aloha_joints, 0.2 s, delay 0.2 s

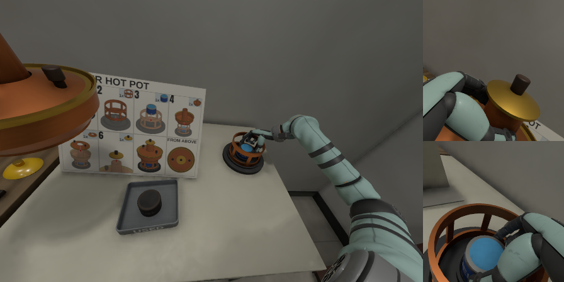R joints 6 70 30 104 119 -83 37, 485 -432 55, -2 47 -88, 100 4 0, 35, tips 13 6 105, 13 71 106, 6 37 55. L joints 86 62 -16 127 88 -94 151, 529 86 363, 34 -88 -34, -93 -36 0, 44, tips 12 -10 104, 17 -66 105, 3 -67 105. Torso joints 117. Base. Head -32 26. Camera 235 -49 424, 60 -47 -65, -50 -85 16
[1.502, 1.080, -0.279, 2.218, 1.530, -1.649, 2.638, 0.54, 0.012, -0.010, 0.104, 0.017, -0.066, 0.105, 0.003, -0.067, 0.105, 0.100, 1.222, 0.516, 1.817, 2.073, -1.448, 0.641, 0.44, 0.013, 0.006, 0.105, 0.013, 0.071, 0.106, 0.006, 0.037, 0.055, 0.117, 0.000, 0.000, 0.000, -0.550, 0.449]

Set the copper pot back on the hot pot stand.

[1.504, 1.081, -0.278, 2.218, 1.532, -1.649, 2.639, 0.36, 0.017, -0.045, 0.094, 0.017, -0.044, 0.100, 0.004, -0.054, 0.102, 0.099, 1.220, 0.517, 1.818, 2.073, -1.447, 0.641, 0.45, 0.013, 0.005, 0.105, 0.013, 0.072, 0.106, 0.006, 0.037, 0.055, 0.117, 0.000, 0.000, 0.000, -0.550, 0.450]
